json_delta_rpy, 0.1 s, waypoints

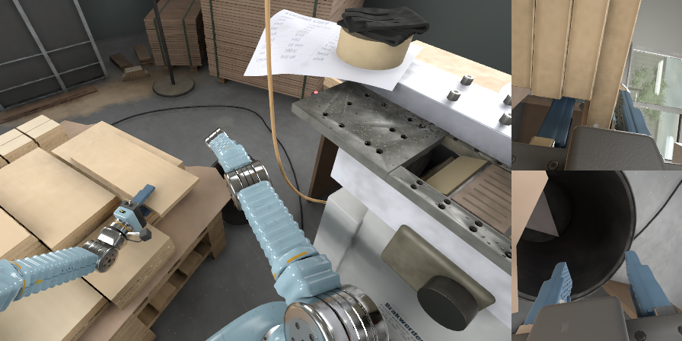R 754 -431 71, 28 -40 -87, 59 -64 49, 60. L 671 -82 187, 54 -84 0, 0 0 100, 44. Camera 40 -46 871, 57 -39 -73, -57 -82 0

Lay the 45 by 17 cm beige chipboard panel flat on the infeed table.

{"right": {"position": {"x": -0.7, "y": 0.0, "z": -0.1}, "rotation": {"roll": 0.2, "pitch": 0.3, "yaw": 0.0}}, "left": {"position": {"x": -0.1, "y": 0.3, "z": -0.1}, "rotation": {"roll": 0.3, "pitch": 0.0, "yaw": 0.0}, "grip": 0.00}}
